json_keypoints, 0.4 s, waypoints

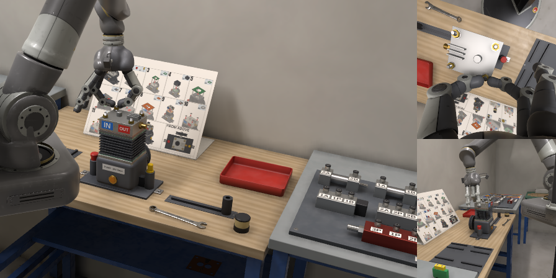R 387 318 1002, 1 -17 -99, -83 55 -10, 5, tips 0 -17 159, 30 104 172, 0 11 160, -30 103 172. Base. Camera -183 -1186 1596, 47 79 -39, 88 -47 9
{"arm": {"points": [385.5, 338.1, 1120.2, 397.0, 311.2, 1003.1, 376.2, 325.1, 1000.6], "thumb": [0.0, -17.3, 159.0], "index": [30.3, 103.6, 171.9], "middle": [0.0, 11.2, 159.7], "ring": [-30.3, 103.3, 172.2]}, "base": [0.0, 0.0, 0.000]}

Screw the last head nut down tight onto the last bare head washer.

{"arm": {"points": [384.8, 338.3, 1119.8, 387.7, 308.4, 1003.2, 384.7, 327.8, 999.9], "thumb": [0.0, -10.7, 154.9], "index": [30.3, 95.6, 176.0], "middle": [0.0, 4.6, 156.0], "ring": [-30.3, 96.3, 175.2]}, "base": [-0.1, 0.0, 0.000]}
